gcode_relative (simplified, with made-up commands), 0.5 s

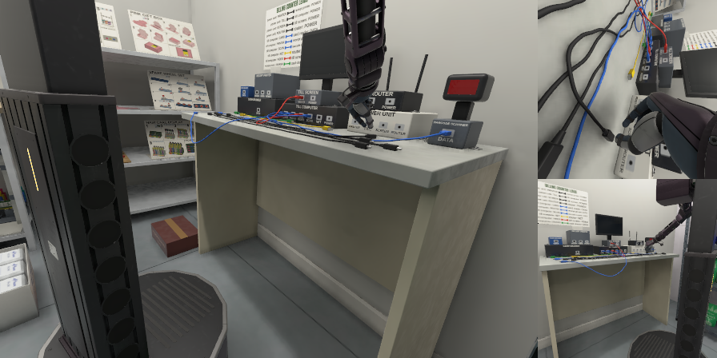R 422 -464 888, 49 -43 -76, 66 75 0, 6, tips 13 26 104, 13 53 105, 5 36 62, -8 34 55, -18 33 50. Base. Camera -288 -626 939, 79 52 -31, 56 -82 6

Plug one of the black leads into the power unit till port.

G91 G1 X-0.6 Y-6.2 Z0.1 A0.0 B0.4 C11.1 S11.6
